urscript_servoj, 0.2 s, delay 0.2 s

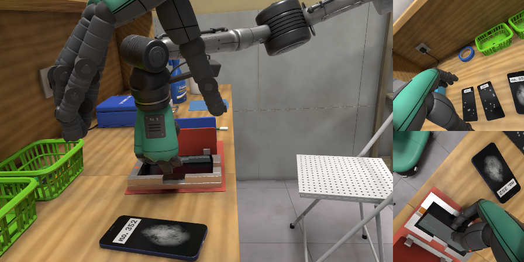R joints 73 29 -66 65 58 -98 -47, 562 -263 62, -17 -72 -67, 13 66 -74, 0, tips 15 40 125, 24 55 126, 6 54 126, -10 43 56, -22 42 51. L joints 64 8 -36 92 17 -102 37, 598 39 241, 0 0 -100, -100 0 0, 96, tips 15 12 123, 21 -106 124, 4 -106 125, -13 -107 122, -28 -104 102. Torso joints 223. Base. Camera 600 300 312, -14 -93 -34, -98 18 -7
servoj([1.2729, 0.5136, -1.1513, 1.1346, 1.0176, -1.7044, -0.8238]) # right
rq_move(255) # right
set_thumb([0.015, 0.040, 0.125]) # right
set_index([0.024, 0.055, 0.126]) # right
set_middle([0.006, 0.054, 0.126]) # right
set_ring([-0.010, 0.043, 0.056]) # right
set_little([-0.022, 0.042, 0.051]) # right
servoj([1.1175, 0.1371, -0.6315, 1.6072, 0.3023, -1.7853, 0.6474]) # left
rq_move(0) # left
set_thumb([0.015, 0.012, 0.123]) # left
set_index([0.021, -0.106, 0.124]) # left
set_middle([0.004, -0.106, 0.125]) # left
set_ring([-0.013, -0.107, 0.122]) # left
set_little([-0.028, -0.104, 0.102]) # left
set_torso([0.223])
set_base([0.000, 0.000, 0.0000])

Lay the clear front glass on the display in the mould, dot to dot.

servoj([1.2824, 0.5196, -1.1720, 1.1404, 1.0493, -1.6769, -0.8130]) # right
rq_move(231) # right
set_thumb([0.015, 0.034, 0.124]) # right
set_index([0.024, 0.061, 0.125]) # right
set_middle([0.006, 0.060, 0.125]) # right
set_ring([-0.010, 0.042, 0.060]) # right
set_little([-0.021, 0.040, 0.053]) # right
servoj([1.1186, 0.1371, -0.6308, 1.6076, 0.3028, -1.7863, 0.6471]) # left
set_base([0.000, 0.000, 0.0001])
